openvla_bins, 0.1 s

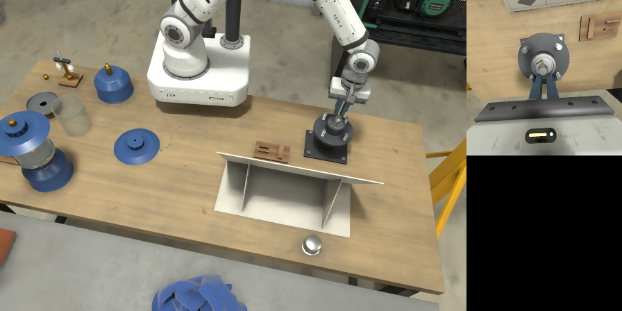R 340 -139 1100, -3 56 83, -98 -20 9, 9. Base. Camera 989, 4 -56 -83

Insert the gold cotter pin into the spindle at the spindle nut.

128 128 128 128 128 128 55 128 128 128
